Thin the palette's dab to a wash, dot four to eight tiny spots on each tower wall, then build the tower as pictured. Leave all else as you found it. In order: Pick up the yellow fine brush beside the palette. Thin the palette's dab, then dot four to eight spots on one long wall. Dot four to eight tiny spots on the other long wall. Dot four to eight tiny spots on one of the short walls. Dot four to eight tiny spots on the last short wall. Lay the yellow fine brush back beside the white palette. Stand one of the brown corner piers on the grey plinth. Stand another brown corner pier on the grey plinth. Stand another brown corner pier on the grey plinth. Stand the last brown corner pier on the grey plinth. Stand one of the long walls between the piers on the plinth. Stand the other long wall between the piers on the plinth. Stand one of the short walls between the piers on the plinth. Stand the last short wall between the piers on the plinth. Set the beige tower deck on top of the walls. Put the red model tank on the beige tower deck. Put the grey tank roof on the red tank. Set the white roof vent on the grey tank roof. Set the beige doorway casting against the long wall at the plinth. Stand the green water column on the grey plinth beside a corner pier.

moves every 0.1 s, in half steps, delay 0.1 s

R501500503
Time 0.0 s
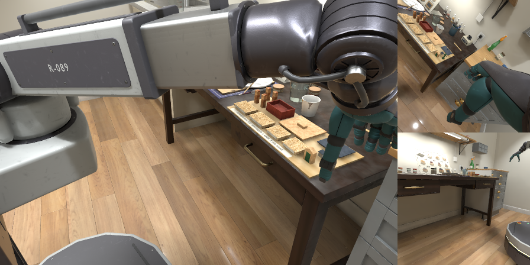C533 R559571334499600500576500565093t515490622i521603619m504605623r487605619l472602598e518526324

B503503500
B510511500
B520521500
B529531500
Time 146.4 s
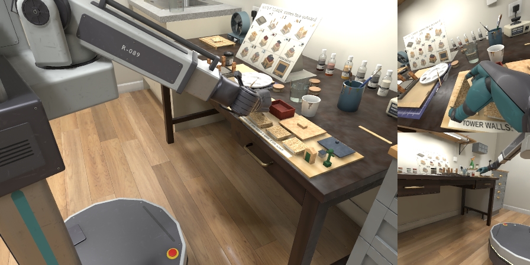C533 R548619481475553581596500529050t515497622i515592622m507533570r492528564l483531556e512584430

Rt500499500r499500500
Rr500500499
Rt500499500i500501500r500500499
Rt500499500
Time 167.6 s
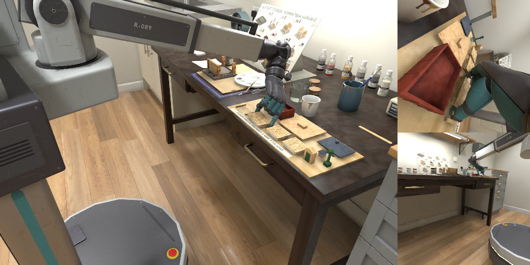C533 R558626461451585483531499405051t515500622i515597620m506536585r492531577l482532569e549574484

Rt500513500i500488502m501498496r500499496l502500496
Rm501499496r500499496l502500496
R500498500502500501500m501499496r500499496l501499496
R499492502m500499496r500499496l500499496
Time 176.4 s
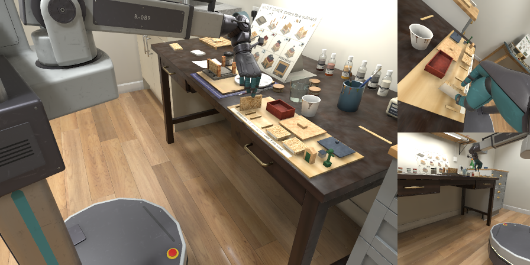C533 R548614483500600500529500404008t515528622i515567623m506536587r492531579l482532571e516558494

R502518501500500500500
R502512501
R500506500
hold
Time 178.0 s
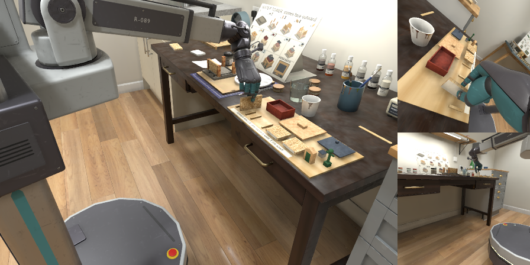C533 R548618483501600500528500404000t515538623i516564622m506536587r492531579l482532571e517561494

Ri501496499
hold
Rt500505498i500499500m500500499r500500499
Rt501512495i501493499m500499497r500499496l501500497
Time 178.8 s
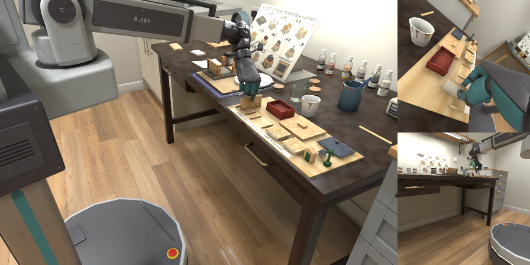C533 R548618483501600500528500404000t516540621i517559622m506535585r492530575l483531567e517561494

Rt502516494i501486495m500498496r500499496l501499496
R501494503500498500500t502515494i500491497m501498496r500499496l501499496
R501488509500496500500t502512496i500495499m501499496r500499496
R497478527501486498500t502510497i500497500m500499496r500499496l500500498
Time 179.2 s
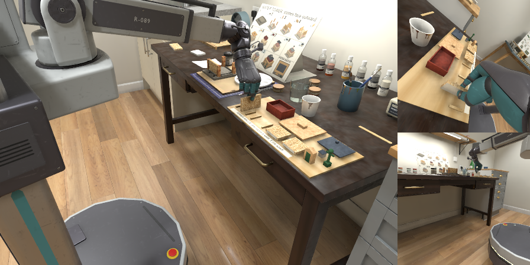C533 R548617483501600501529500404000t515539622i517557621m506534582r492529571l484530562e516561494

R494470550503472499500t502508498i500499500m500499496r500500496l500501500
R489466578503458499500t501506498i500499500m500499496r500501498
R488466601505446498500t501505498i500499500r500501500l500501503
R484468615505436498500i500498499m500499500r499501502l500501504
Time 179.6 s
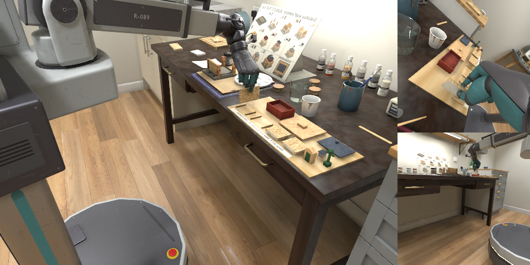C533 R547612493501600502546501411000t516539623i516559622m506534579r492529568l483530560e511556499

R484470621505432498500t501507497i501494498
R485472624507432499500t501510496i502489497m500499498r500500498l501501501
R484472626507430499500t501515494i502484496m500499496r500499496l501500499
R484472626508430497500t502518492i503483494m500499496l501500497
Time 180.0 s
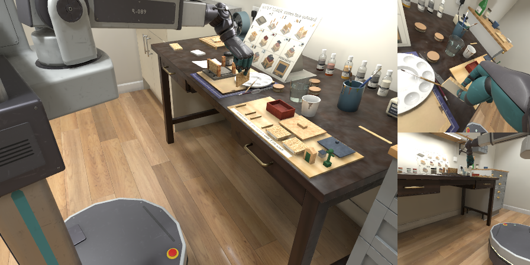C533 R543605518500600505581503442000t516540622i516559621m506533578r492530571l483531562e501551510

R484472626508430497500i503483494m501499496r500499496l501500497
R484474626508430497500t501517493i502485495m501499496r500500496
R485474624508430497500i502485495m500500496r500500496l500500498
R486480622507432499500t502518492i503484495
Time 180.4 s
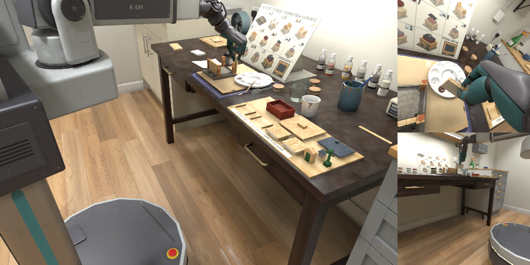C533 R539600544499600508599502488000t516540622i516558621m507533574r492529567l483531558e496546520

R487488614507438499500t502518492i503483494m500500497r500500497
R491496594507448499500i503482494
R492502570507460499500t502516493i502485495
R498508540504476500500
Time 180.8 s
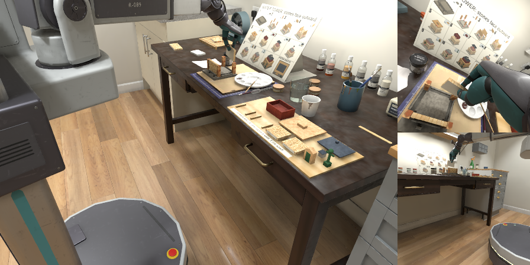C533 R535597568496599510595501532000t515541622i516559622m507533571r492529564l483531557e498545529

R501508518t502514494i502487496
R502506505502496501500
Rt502516493i502484495
Ri503484495
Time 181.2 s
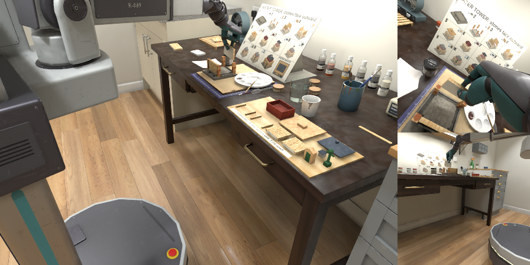C533 R535598574495599511591500542000t515541622i516559622m507533570r492529564l483531557e499546532

hold
Rt502514494i502488496
Rt502511496i501490497
Rt501509497i500492498
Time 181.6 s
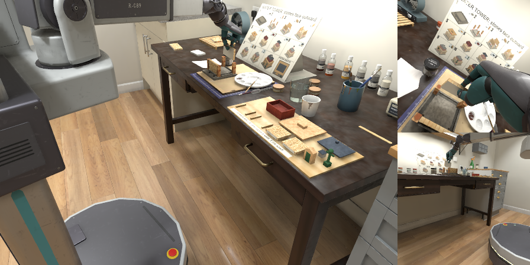C533 R535598573495599511590500543000t515541622i517559622m507533570r492529564l483531557e499546532

Rt502512495i502487496
Rt503517492i503482494
Rt502515493i502485495
Rt502514494i502487496
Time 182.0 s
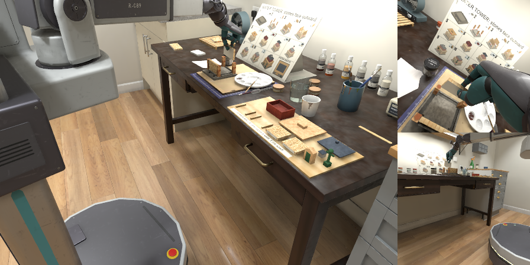C533 R535598573495599511590500543000t516540622i517559622m507533570r492529564l483531557e499546532

R503498497i502488496
Rt503516493i503484495
Rt503518492i503483494
Ri503482494
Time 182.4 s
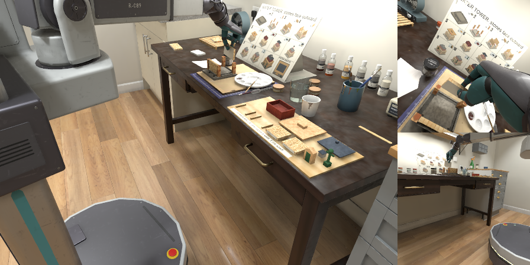C533 R535598573494599511591500543000t516541622i517559622m507533570r492529564l483531557e499546532

Rt502517493i502484495
R501502498501502503500t502516493i501485495
R501506498502506505500t502515494i501486496
R501510498504506506500t502512495i501491497
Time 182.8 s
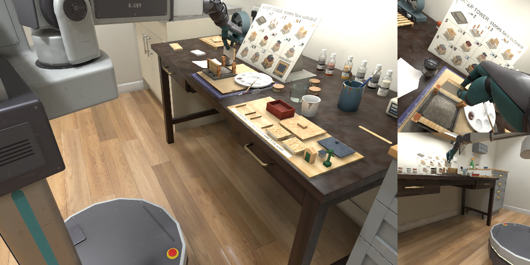C533 R535598573494599512591501542000t516540622i517558621m507533570r492529564l483531557e500546532

R501512498t502509497i501494499
R501512498t501507498i500496499m500500501l501500502
R501508498t501506498i500497499m500500504r499501501l501500503
R503506499t501505498i500498499m500500506r499501503l501500505
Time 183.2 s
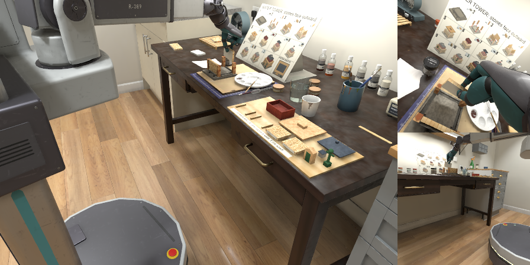C533 R534601573492599514592502540000t516539623i516558622m507533570r492529564l483531557e500548531

R504502495i500499500m500501507r499501505l500501506
R504502495496500498500m500501506r500500504l500501506
R500504500489500495500t501507498i501495499
R497508507485500494500t500510496i501490497m500500501r500500498l501500501
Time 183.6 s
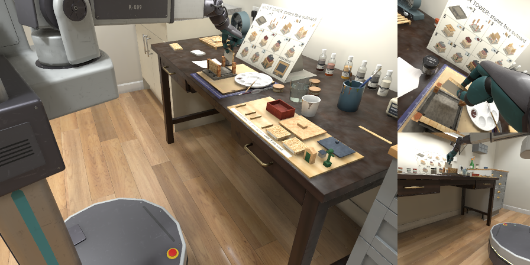C533 R535602572492599513592502540000t516540622i516560622m507533577r492530570l482531562e500549531

R498510510483500493500t501512496i502488497m500499497r500499496l501500497
R499516508487500495500i502489497m500499496
R498522504t501515494i502487496m500499496r500499496l501500496
R500526500498500499500t501513494i502490497m500499496r500500496
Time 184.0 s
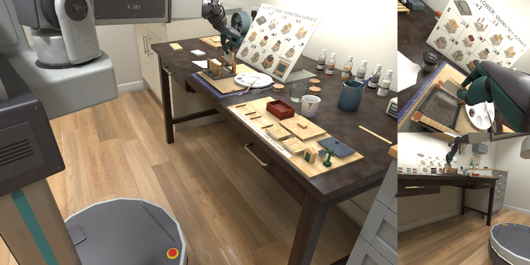C533 R534604574497600502592502539000t516540623i517558622m507533575r492529568l483531561e498550537

R500528500t501510496i501493498m500500496l501500498
R502526501t501508497i501494498m500500498
R502520501t501511496i501489497r499501498l501500500
R503512499t501516493i502483495
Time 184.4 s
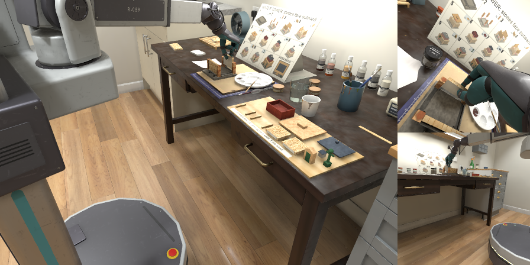C533 R534610574497600501592502539000t516540622i516560622m507533571r492529565l483531558e498555538

Rt502518492i503482494
Rt502517493i503484495m500500499r500500498
Rt501513495i502489497l501500500
Rt501510497i501492498
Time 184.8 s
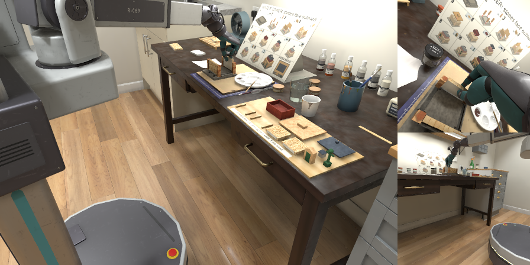C533 R534611574497600501592502539000t516540622i517558622m507533571r492529565l483531557e498556538

Rt501508497i500494498
Rt501507498i500496499m500500502r499500500l501500502
Rt501506498i500497499m500500504r499500502l501500504
Rt501505498m500501506r499501504l501500506
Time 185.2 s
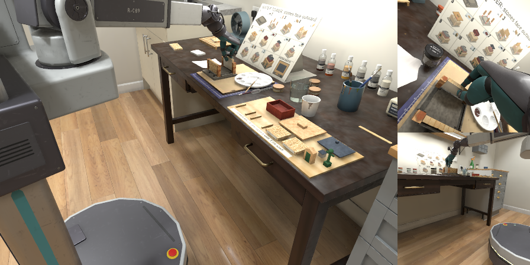C533 R534611574497600501592502539000t516540623i516559622m507533571r492529564l483531557e498556538

Rt501506498i501494499
R503502499499504497500t501510496i502489497
R503506499499506497500t502516493i503484495m500499500r500500498l501500500
R502510501499506497500t502518492i503483494m500499497r500499496l501500498
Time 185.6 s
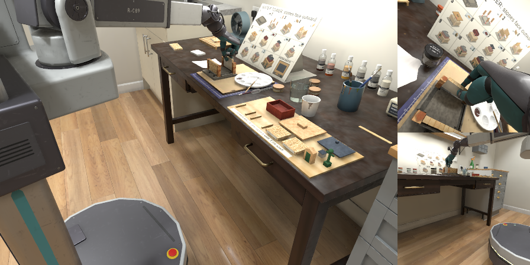C533 R534611574498600501592501538000t516540623i516559622m507534576r492530569l483531562e497556538

R502512501t501517493i502485495m500499496l501500497
R502510501t501516493m500500496r500500496
R502510501t502518492i502483494r500500496l500500498
R503510499m500500498
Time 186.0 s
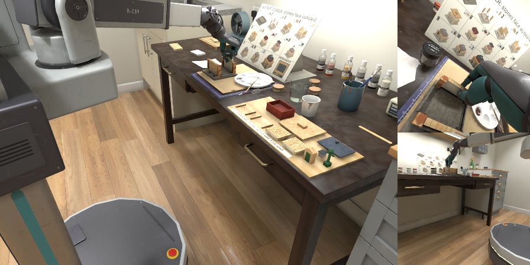C533 R534613574499600501593500536000t515540622i517558621m507533573r492529566l483531559e497558539

R503510499t503519492
Rm500499499
hold
hold
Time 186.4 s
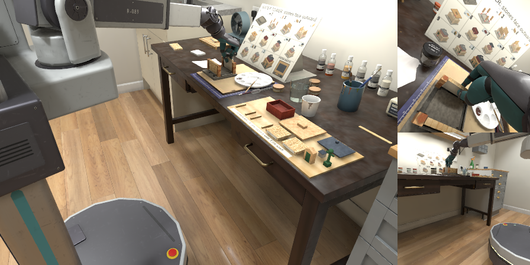C533 R534613574499600501593500536000t515541622i516558621m507533571r492529564l482531557e497558539

hold
hold
hold
hold
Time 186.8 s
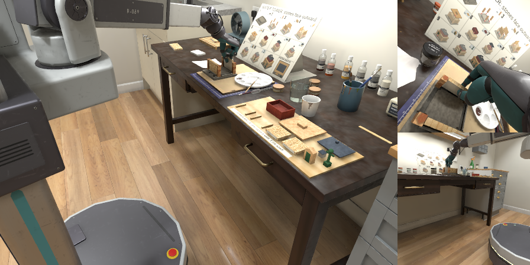C533 R534613574499600501593500536000t515541622i516558621m507532571r492529564l482531557e497558539

hold
hold
hold
hold
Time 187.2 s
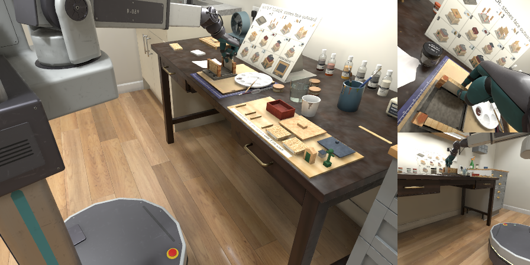C533 R534613574499600501593500536000t516541622i516558621m507532571r492529564l482531557e497558539

hold
hold
hold
hold
